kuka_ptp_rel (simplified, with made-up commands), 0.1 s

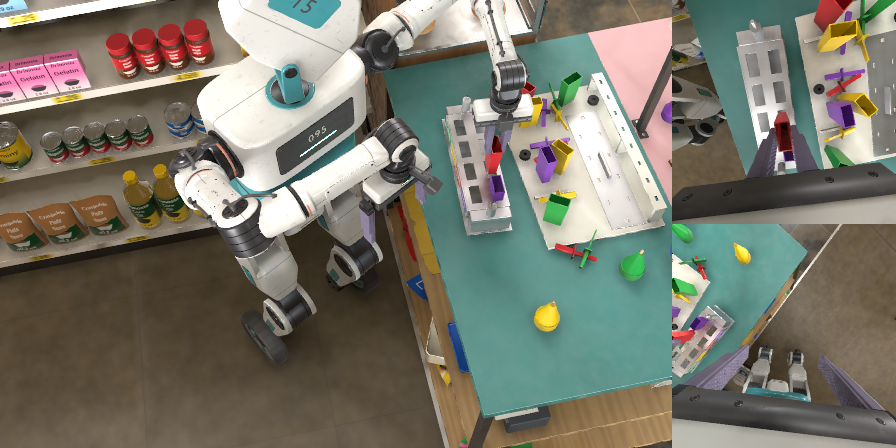R joints 122 10 -89 90 -59 96 -98, 373 14 367, 0 0 -100, 0 -100 0, 128. L joints 47 98 -50 128 93 -84 -2, 301 408 161, 0 0 -100, 56 83 0, 25. Torso joints 375. Base. Camera 964 -540 1728, -42 29 -86, 64 76 -6

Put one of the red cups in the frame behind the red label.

L: GRIP(20.5)
